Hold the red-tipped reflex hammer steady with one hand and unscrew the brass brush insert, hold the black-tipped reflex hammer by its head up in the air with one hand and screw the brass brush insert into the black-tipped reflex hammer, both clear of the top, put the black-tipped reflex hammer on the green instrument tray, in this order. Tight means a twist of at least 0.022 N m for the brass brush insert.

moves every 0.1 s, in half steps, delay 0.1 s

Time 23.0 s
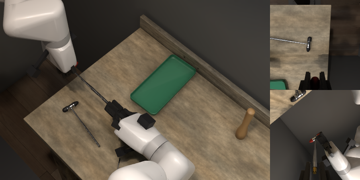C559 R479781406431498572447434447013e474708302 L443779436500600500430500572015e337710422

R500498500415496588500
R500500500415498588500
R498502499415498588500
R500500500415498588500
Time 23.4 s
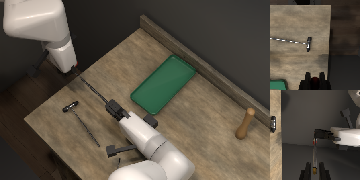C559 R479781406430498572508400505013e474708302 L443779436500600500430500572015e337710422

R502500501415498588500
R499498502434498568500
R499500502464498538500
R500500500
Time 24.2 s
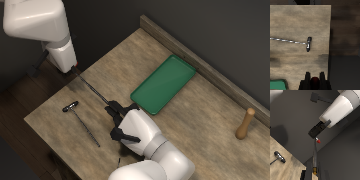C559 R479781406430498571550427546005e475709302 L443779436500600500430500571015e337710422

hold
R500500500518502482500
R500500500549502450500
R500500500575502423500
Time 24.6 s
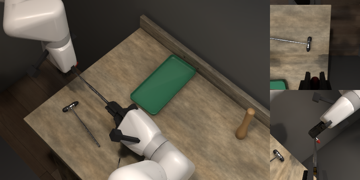C559 R479781406430498572544420540005e474709302 L443779436500600500430500572015e337710422

R500500500585502412500
R501500498585502412500
R501500498585502412500
R500500500584502414500
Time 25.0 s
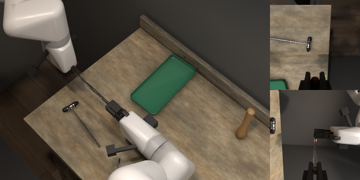C559 R479781406430498572482404479005e475709302 L443778436500600500430500572015e337710422

R500500500585502412500
R500500500586504411500
R501500498586504411500
R501500498585502412500
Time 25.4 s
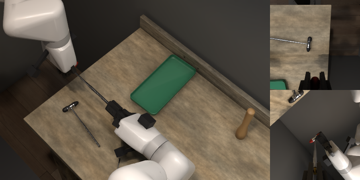C559 R479781406430498572436456437005e474708302 L443778436500600500430500572015e337710422

R501500498585502412500
R500500500585502412500
R500500500585502412500
R501500498586502411500
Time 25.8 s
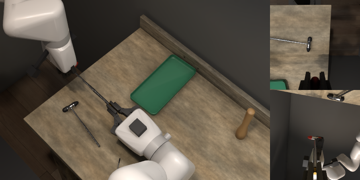C559 R479781406430498571433537436005e475709302 L443778436500600500430500572015e337710422

R501500498585504412500
R501500498585504412500
R503500499585502412500
R503500499585502412500
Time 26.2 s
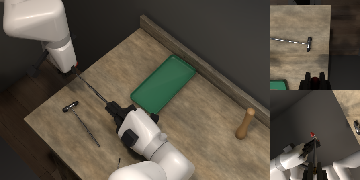C559 R479781406430498572467590471005e474708302 L443779436500600500430500572015e337710422

R501500498585502412500
R501502498585504412500
R501500498585504412500
R503500499586502411500
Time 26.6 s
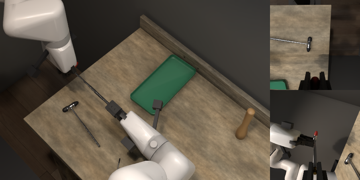C559 R479781406430498572524593526005e474708302 L443779435500600500430500572015e337710422

R503500499586502411500 L500498500500498500500
R503500499585502412500
R501502498585502412500
R501500498587502413500 L499500502
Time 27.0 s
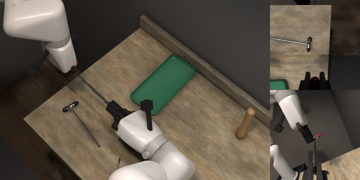C559 R479781406430498572569525568005e475708302 L443778435500600500430500571015e338710422

R501500498585502412500
R501500498567502430500
R501500498537502460500
hold
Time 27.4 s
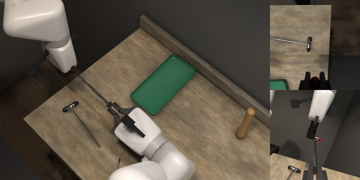C559 R479781406430498572567462564005e474708302 L443778435500600500430500572015e337710422

hold
hold
R503500499500500500510
R503500499500500500507
hold
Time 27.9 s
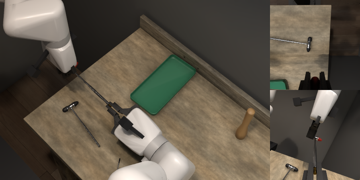C559 R479781406430498572567461564007e474708302 L443779436500600500430500572015e337710422

hold
R498500499481498520500
R498500499450498551500
R500500500427498576500
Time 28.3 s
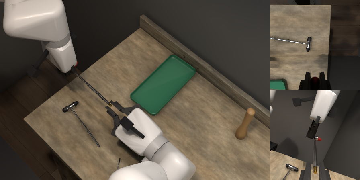C559 R480781406430498572568466565013e475708302 L443779436500600500430500571015e337710422

R500500500416498586500
R500500500415498588500
R499500502415498588500
R499500502414498589500
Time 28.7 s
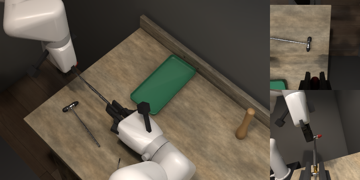C559 R480781406430498572565540565013e475708302 L443779436500600500430500571015e337710422

R499500502415496588500
R500500500415496588500
R500500500415498588500
R498502499415498588500
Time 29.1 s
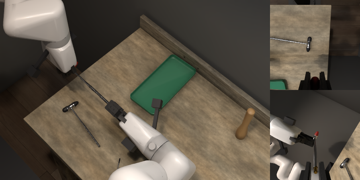C559 R480781406430498571521595523013e475709302 L443779436500600500430500571015e337710422

R498500499415498588500
R500500500416498586500
R500498500416498586500
R499500502415496588500
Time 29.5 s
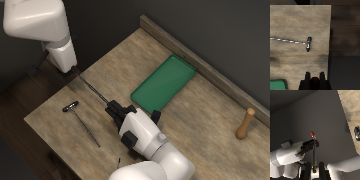C559 R479781406430498572457581461013e474708302 L443778436500600500430500571015e337710422

R499500502415496588500
R500500500414498589500
R500500500415498588500
R500500500415498588500
